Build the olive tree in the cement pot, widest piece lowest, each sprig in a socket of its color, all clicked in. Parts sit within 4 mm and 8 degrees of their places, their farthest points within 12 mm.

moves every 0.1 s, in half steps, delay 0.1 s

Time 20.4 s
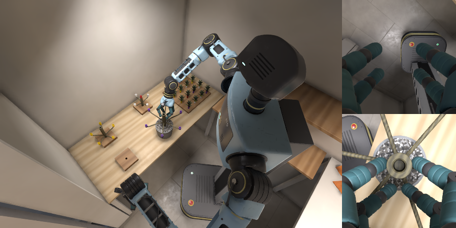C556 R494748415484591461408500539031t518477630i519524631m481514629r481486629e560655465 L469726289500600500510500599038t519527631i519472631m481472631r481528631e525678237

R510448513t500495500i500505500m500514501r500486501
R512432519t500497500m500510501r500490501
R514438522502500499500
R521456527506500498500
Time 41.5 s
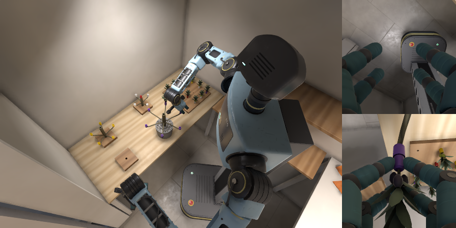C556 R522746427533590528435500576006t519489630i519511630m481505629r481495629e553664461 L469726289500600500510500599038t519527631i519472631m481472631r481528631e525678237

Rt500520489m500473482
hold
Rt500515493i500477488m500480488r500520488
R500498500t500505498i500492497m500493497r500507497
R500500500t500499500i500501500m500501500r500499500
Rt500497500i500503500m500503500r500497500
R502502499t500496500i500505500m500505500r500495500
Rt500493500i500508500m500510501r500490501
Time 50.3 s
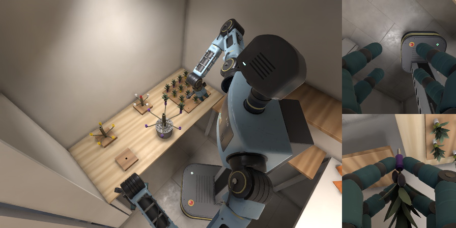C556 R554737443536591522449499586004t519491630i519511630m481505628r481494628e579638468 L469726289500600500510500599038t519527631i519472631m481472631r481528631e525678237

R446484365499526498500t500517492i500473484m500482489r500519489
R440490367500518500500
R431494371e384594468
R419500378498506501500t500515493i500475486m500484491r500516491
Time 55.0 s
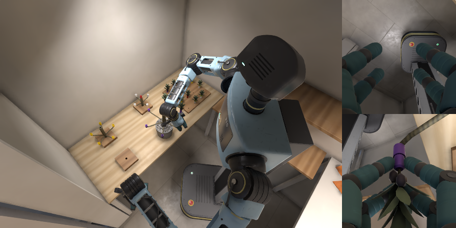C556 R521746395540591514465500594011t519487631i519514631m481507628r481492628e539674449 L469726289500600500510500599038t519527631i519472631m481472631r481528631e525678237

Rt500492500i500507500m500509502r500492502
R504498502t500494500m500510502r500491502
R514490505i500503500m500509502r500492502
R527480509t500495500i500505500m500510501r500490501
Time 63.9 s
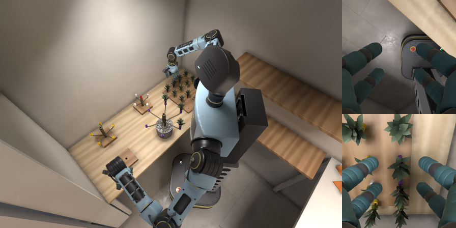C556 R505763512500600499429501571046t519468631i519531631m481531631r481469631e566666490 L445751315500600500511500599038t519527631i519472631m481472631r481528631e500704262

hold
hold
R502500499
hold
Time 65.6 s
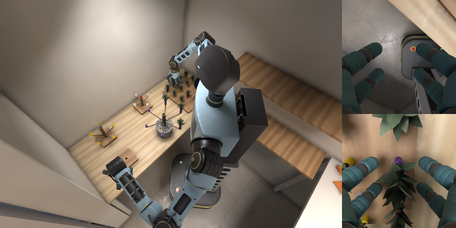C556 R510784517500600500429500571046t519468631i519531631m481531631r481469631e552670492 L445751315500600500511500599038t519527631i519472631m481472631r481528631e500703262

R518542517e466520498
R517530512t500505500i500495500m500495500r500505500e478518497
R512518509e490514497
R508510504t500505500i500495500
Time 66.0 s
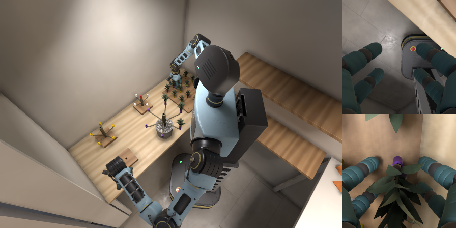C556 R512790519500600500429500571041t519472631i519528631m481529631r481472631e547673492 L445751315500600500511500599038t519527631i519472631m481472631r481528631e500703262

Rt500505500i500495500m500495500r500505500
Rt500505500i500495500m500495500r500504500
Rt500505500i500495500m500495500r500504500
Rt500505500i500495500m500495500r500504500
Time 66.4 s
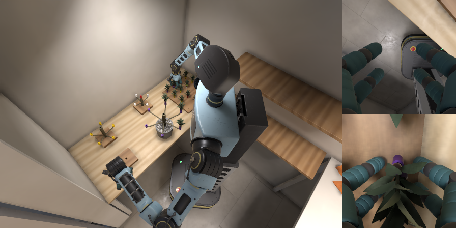C556 R513791520500600501429500571030t519477631i519523631m481523631r481477631e547673492 L445751315500600500511500599038t519527631i519472631m481472631r481528631e500703262

Rt500505500i500495500m500495500r500504500
Rt500505500i500495500m500495500r500504500
Rt500505500i500495500m500495500r500504500
Rt500505500i500495500m500495500r500504500
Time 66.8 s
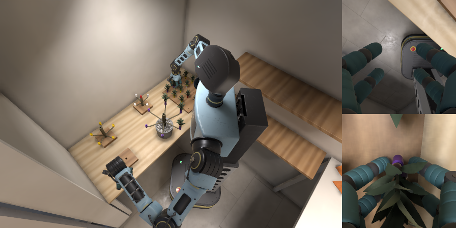C556 R513791520500600501429500571018t519483631i519518631m481518631r481481631e547673492 L445751315500600500511500599038t519527631i519472631m481472631r481528631e500703262

Rt500505500i500495500m500495500r500504500
Rt500505500i500495500m500496500r500504500
Rt500504500i500495500m500496500r500504500
Rt500499500i500500499m500496500r500504500
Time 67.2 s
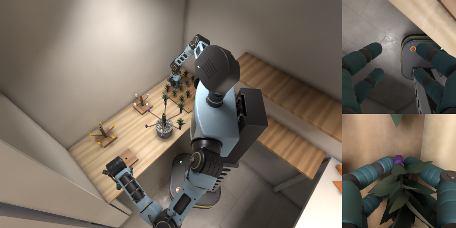C556 R513791520500600501429500571010t519487631i519514631m481514631r481485631e547673492 L445751315500600500511500599038t519527631i519472631m481472631r481528631e500703262

Rt500504499i500495498m500496499r500504499
Rt500510495i500485493m500487494r500512494
Rt500517492i500477489m500480489r500520490
Rt500517491i500475487m500480488r500520489
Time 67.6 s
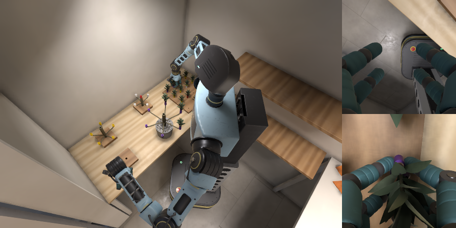C556 R513791520500600501429500571008t519488631i519512631m481506629r481492628e547673492 L445751315500600500511500599038t519527631i519472631m481472631r481528631e500703262

R502496499i500475487m500484491r500516491
R502484499t500513494i500479490m500488493r500512494
R500470497t500508497i500487495m500495498r500505498
R500450497t500506498i500490496m500497499r500503499
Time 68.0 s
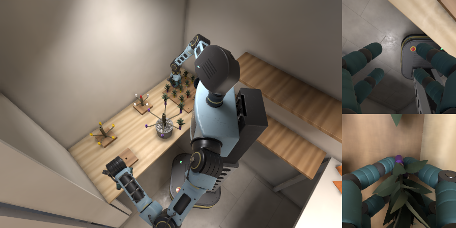C556 R513790520500600501429500571005t519490630i519511630m481505628r481494628e547673492 L445751315500600500511500599038t519527631i519472631m481472631r481528631e500703262

R501434494
R496422488t500507498
R489414476t500509497i500487495m500494497r500506498
R477402460t500511496i500484493m500491496r500509496
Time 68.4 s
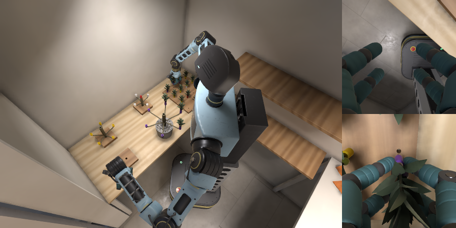C556 R512780519500600501429499571006t519489631i519511631m481506628r481493628e555668492 L445751315500600500511500599038t519527631i519472631m481472631r481528631e500703262

R467392444500502500500t500512494i500482491m500489494r500511494
R457388432t500514494i500479490m500487493r500513493
R452388421500502500500t500515493i500477488m500485491r500515492
R447396412500504500500t500515492i500476487m500484490r500516491
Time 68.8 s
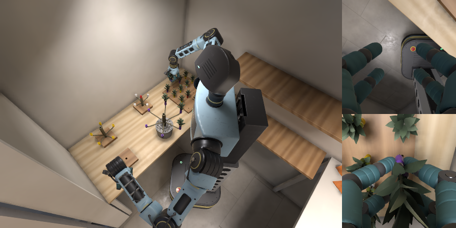C556 R506762509500600501430499571005t519490630i519511631m481505628r481494628e566662490 L445751314500600500511500599038t519527631i519472631m481472631r481528631e500703262

R442402406
R437414399m500484491
R434422395497502500500
R432434389497504500500
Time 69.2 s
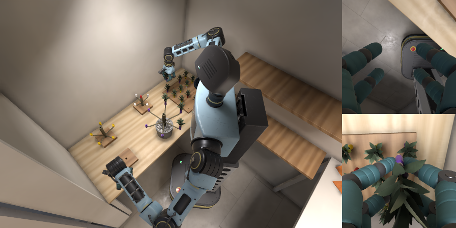C556 R497747494500600501431499572004t519490630i519511630m481505628r481494628e567661490 L445751314500600500511500599038t519527631i519472631m481472631r481528631e500703262

R431446381
R431456379
R432466373500502500500
R435476371
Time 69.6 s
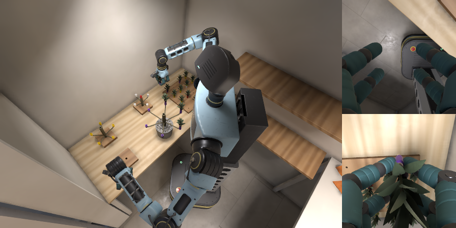C556 R486740475500600501432499573004t519490630i519511630m481505628r481494628e557663492 L445751314500600500511500599038t519527631i519472631m481472631r481528631e500703262

R437484369500504500500
R440492367498504501500
R445498363e383524492
R451502361498502501500
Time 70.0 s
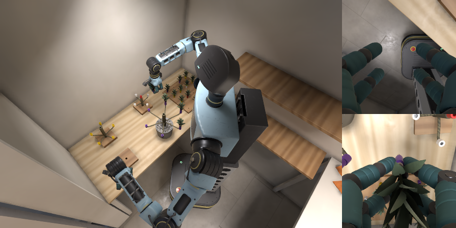C556 R476738454500600501434500575004t519490630i519511630m481505628r481494628e540668492 L445751314500600500511500599038t519527631i519472631m481472631r481528631e500703262

R458504361
R465506360498502501500
R471506358498502501500
R479504355
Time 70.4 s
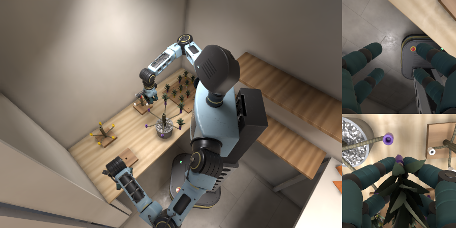C556 R470739434500600501434499575004t519490630i519511630m481505628r481494628e526671488 L445751314500600500511500599038t519527631i519472631m481472631r481528631e500703262

R486500354
R493498364e399520431
R497494378
R503494406
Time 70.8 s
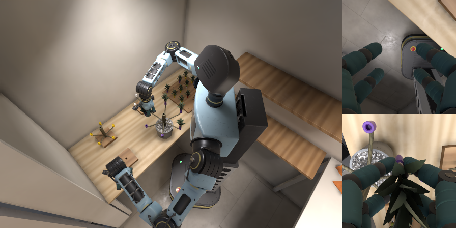C556 R468739412500600501435499576004t519490630i519511630m481505628r481494628e508676479 L445751314500600500511500599038t519527631i519472631m481472631r481528631e500703262

R505494435
R505496464
R504496482
Rt500513494i500479489m500488493r500512493
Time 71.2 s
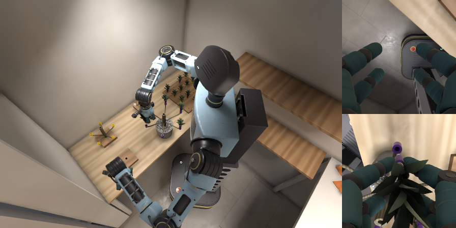C556 R468738401500600501435499576005t519489630i519511630m481505628r481494628e499677471 L445751314500600500511500599038t519527631i519472631m481472631r481528631e500703262

Rt500508497i500487494m500495497r500505497
Rt500507498i500489496m500497499r500503499
Rr500503499
Ri500488495
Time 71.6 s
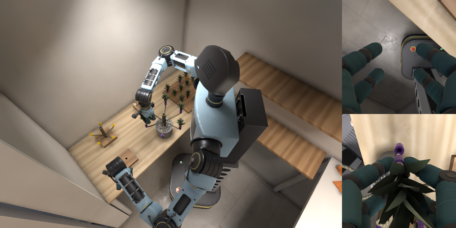C556 R469738401500600500435500576008t519489631i519512631m481506628r481493628e499677470 L445751314500600500511500599038t519527631i519472631m481472631r481528631e500703262

hold
R502500503
R501500504
hold
hold
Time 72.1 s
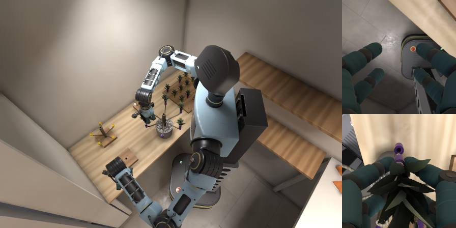C556 R468738401500600500435500576008t519488631i519512631m481506628r481493628e499677471 L445751314500600500511500599038t519527631i519472631m481472631r481528631e500703262

hold
R504512502
R506524501
R506530501
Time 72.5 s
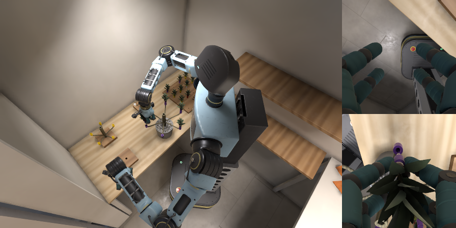C556 R469740401500600501435500576008t519488631i519512631m481506628r481493628e500678471 L445751314500600500511500599038t519527631i519472631m481472631r481528631e500703262

R504530499
R503526500
R503524500
R501524502
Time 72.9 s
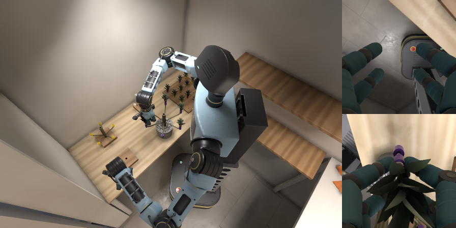C556 R469744401500600500435500576008t519488631i519512631m481506628r481493628e500679470 L445751314500600500511500599038t519527631i519472631m481472631r481528631e500703262

R501522502
R503522500
R503518500
R503514500
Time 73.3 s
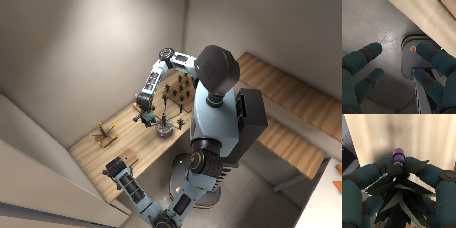C556 R469747401500600500434500576008t519488631i519512631m481506628r481493628e500681470 L445751314500600500511500599038t519527631i519472631m481472631r481528631e500703262

R501510502t500509496i500485494m500493497r500506497
R501500502t500511495i500483492m500491495r500509495
R502494503t500512495i500480491m500489494r500511495
R502492503t500514494i500478489m500487493r500513493
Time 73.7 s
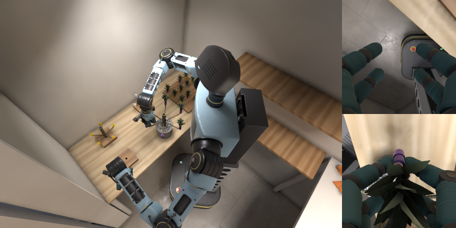C556 R469748401499600500434500575007t519489631i519512630m481505628r481493628e500681470 L445751314500600500511500599038t519527631i519472631m481472631r481528631e500703262

Rt500516493i500476488m500485492r500515492
Rt500511495i500484492m500492496r500508496
Rt500513494i500481491m500490494r500510495
R503496500t500515493i500479489m500488493r500513493
Rt500516493i500477488m500485492r500515492
Rt500513495i500481491m500488494r500512494
R503498500t500504498i500493497m500496498r500504498
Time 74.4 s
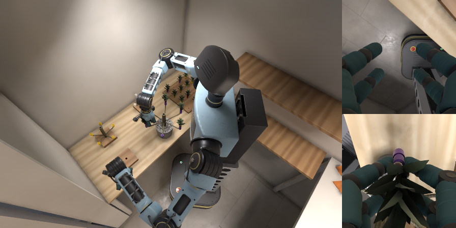C556 R469747401500600501435500576007t519488631i519512631m481505628r481493628e500681470 L445751314500600500511500599038t519527631i519472631m481472631r481528631e500703262

R503500500t500499500i500501500m500501500r500499500
Rt500496500i500503500m500503500r500497500
Rt500495500i500505500m500505500r500495500
Rt500493500i500507500m500510502r500492502
R504500502t500495500i500505500m500510502r500492502
R512498509m500509502r500493502
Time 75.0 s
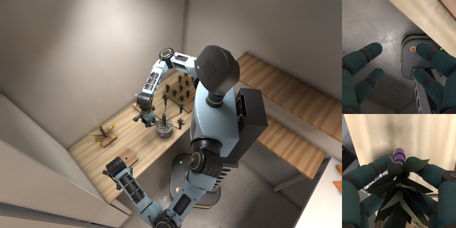C556 R469747401500600500435500576020t519482631i519518631m481511629r481487629e500681470 L445751314500600500511500599038t519527631i519472631m481472631r481528631e500703262

R525494519t500495500i500505500m500510502r500491502
R538490529t500488500i500512500m500515501r500485501e528486529
R542486538
R529482551m500510500
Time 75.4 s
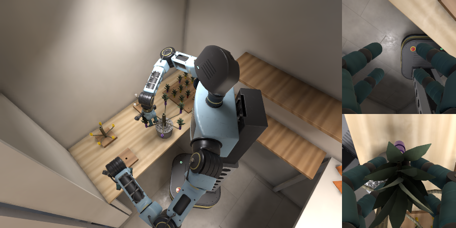C556 R471747404500600500435500576031t519476631i519523631m481521631r481479631e502681473 L445751314500600500511500599038t519527631i519472631m481472631r481528631e500703262

R510480565
R492478587r500498500
R482478610
R477480627
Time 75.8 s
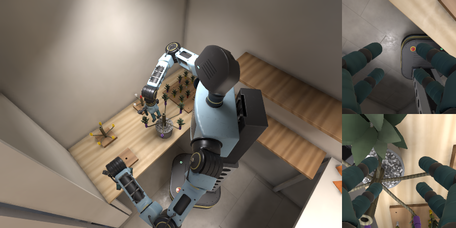C556 R474744413500600500434500576046t519468631i519531631m481531631r481469631e510677480 L445751314500600500511500599038t519527631i519472631m481472631r481528631e500703262

R478488636502500499500
R482496640505500496500
R488506641508498491500
R496518639512498486500
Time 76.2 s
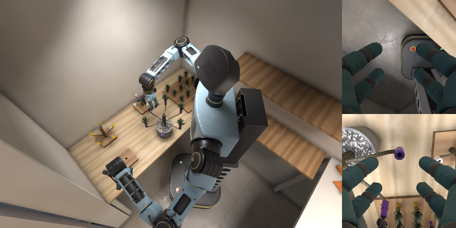C556 R470742434501600500434500575047t519468631i519531631m481531631r481469631e523673487 L445751314500600500511500599038t519527631i519472631m481472631r481528631e500703262

R507530636517496482500e525490509
R519540632520496480500
R528546628523494477500
R540550623523494477500
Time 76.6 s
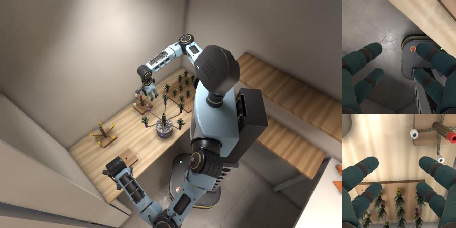C556 R469746456509599507433500574047t519468631i519531631m481531631r481469631e528672489 L445751314500600500511500599038t519527631i519472631m481472631r481528631e500703262

R551554618524494476500
R559554616524494476500
R566554611523494477500
R565548601520496480500
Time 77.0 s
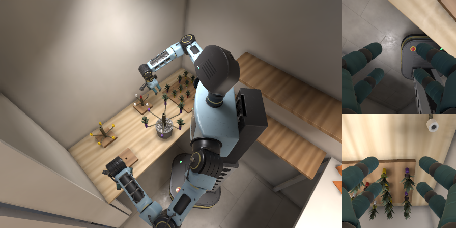C556 R476754476521596520431500572047t519468631i519531631m481531631r481469631e531673490 L445751314500600500511500599038t519527631i519472631m481472631r481528631e500703262

R563540591516496485500
R550530568
R537520547506498495500
R524510527
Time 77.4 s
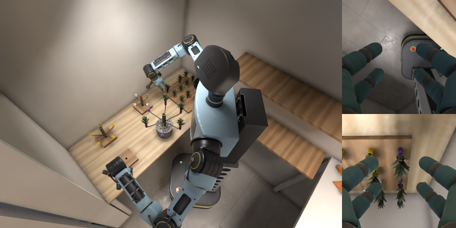C556 R486761492529591529429500571047t519468631i519531631m481531631r481469631e536673491 L445751314500600500511500599038t519527631i519472631m481472631r481528631e500703262

hold
R505500504
hold
hold
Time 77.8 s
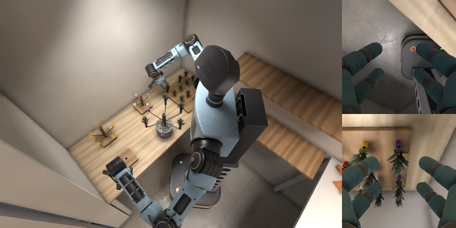C556 R488762495530591530429500570047t519468631i519531631m481531631r481469631e536673491 L445751314500600500511500599038t519527631i519472631m481472631r481528631e500703262

hold
hold
R500498497
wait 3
R509506505
R518512514
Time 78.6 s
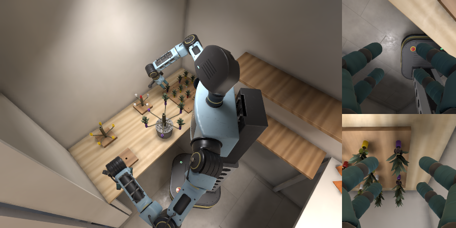C556 R488763495530591530429500570047t519468631i519531631m481531631r481469631e536673491 L445751314500600500511500599038t519527631i519472631m481472631r481528631e500703262

R528522524
R536530530
R537540532
R536546530
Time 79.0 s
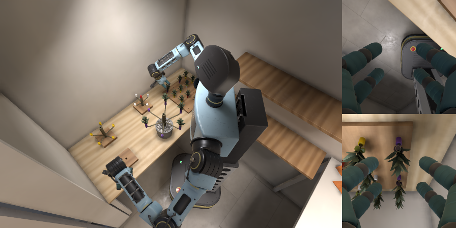C556 R492766499530591530429500571047t519468631i519531631m481531631r481469631e538673491 L445751314500600500511500599038t519527631i519472631m481472631r481528631e500703262

R527552522
R518558514
R511564507
R507566502e467524490
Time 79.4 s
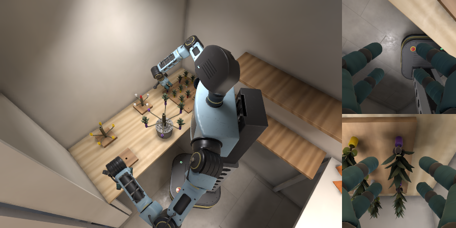C556 R496776502530591530429500571047t519468631i519531631m481531631r481469631e537676491 L445751314500600500511500599038t519527631i519472631m481472631r481528631e500703262

R511564507
R515558513
R519546515
R518534514t500505500i500495500m500495500r500505500
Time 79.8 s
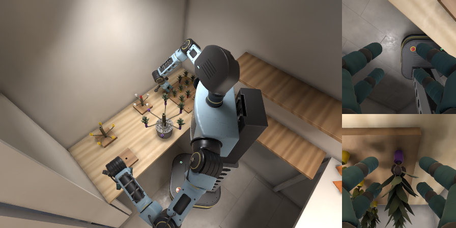C556 R497785504530591530429500571047t519468631i519531631m481531631r481469631e533679489 L445751314500600500511500599038t519527631i519472631m481472631r481528631e500703262

R513522510
Rt500505500i500495500
R504504502t500505500i500495500m500495500r500505500
Rt500505500i500495500m500495500r500505500
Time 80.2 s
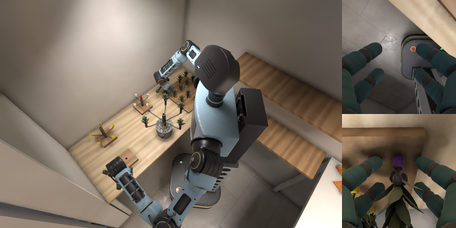C556 R499789506530591530429500571036t519474631i519526631m481527631r481474631e533681489 L445751314500600500511500599038t519527631i519472631m481472631r481528631e500703262

Rt500505500i500495500m500495500r500505500
Rt500505500i500495500m500495500r500505500
Rt500505500i500495500m500495500r500505500
Rt500505500i500495500m500495500r500505500
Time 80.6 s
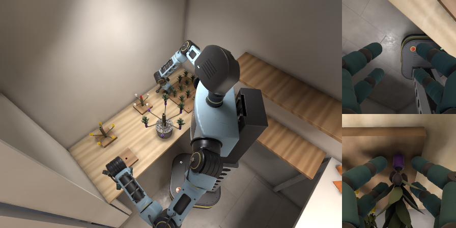C556 R499789506530591530429500570024t519480631i519521631m481521631r481480631e533681489 L445751314500600500511500599038t519527631i519472631m481472631r481528631e500703262

Rt500505500i500495500m500495500r500505500
Rt500505500i500495500m500495500r500505500
Rt500505500i500495500m500495500r500505500
Rt500505500i500495500m500495500r500505500
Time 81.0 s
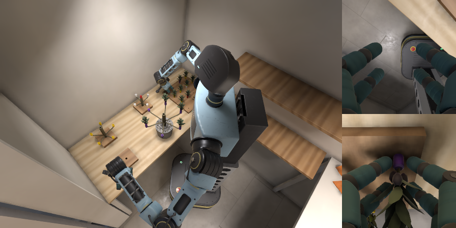C556 R499789506530591530429500570014t519485631i519516631m481516631r481484631e533681489 L445751314500600500511500599038t519527631i519472631m481472631r481528631e500703262

Rt500504500i500495500m500495500r500505500
Rt500503499i500496499m500497499r500503499
R502500499t500509496i500486494m500488495r500512495
Rt500514493i500478489m500481490r500519490
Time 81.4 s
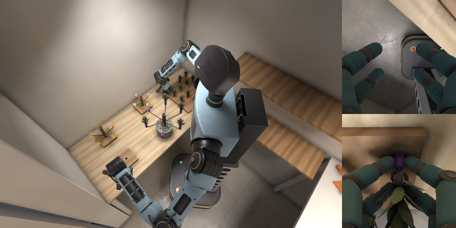C556 R499789506530591530429500570009t519488631i519514632m481511631r481489631e533681489 L445751314500600500511500599038t519527631i519472631m481472631r481528631e500703262

Rt500508496i500486493m500490495r500510495
Rt500506497i500489495m500497498r500503498
R502496499i500488495m500495498r500505498
R502486499t500509496i500486493m500492496r500508496
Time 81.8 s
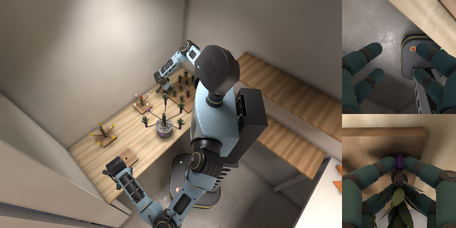C556 R499789506530591530429500570007t519489630i519512630m481507628r481494628e533681489 L445751314500600500511500599038t519527631i519472631m481472631r481528631e500703262

R502472499t500510496i500484493m500490495r500510495
R502454499t500511496i500483492
R502442496t500511495i500483492m500489494r500511494
R495444486
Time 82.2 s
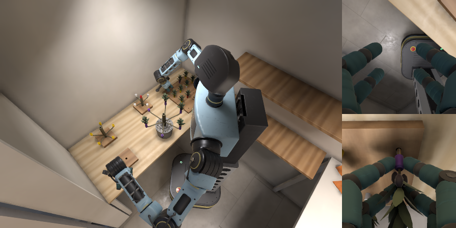C556 R499785506530591530429500570005t519490630i519511630m481506628r481494628e534679490 L445751314500600500511500599038t519527631i519472631m481472631r481528631e500703262

R488450471t500513494i500479489m500486492r500514492
R471454446t500515493i500476487m500483490r500517490
R457450422t500517491i500472484m500479487r500521487
R448446404t500520490i500469481m500476485r500524485
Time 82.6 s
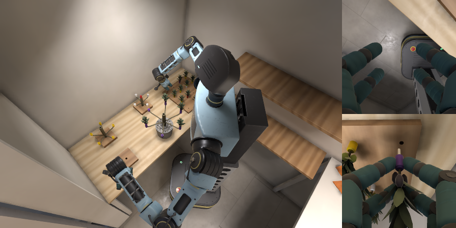C556 R496776499530591530429500570004t519490630i519511630m481506628r481495628e537676491 L445751315500600500511500599038t519527631i519472631m481472631r481528631e500703262

R444442394t499522488i500467478m500474482r500526482
R443440390500502500500t499522487i500466477m500473481r500527481e451500490
R442438388i500467477
R443436390500504500500t500521488i500467478m500474482r500526482
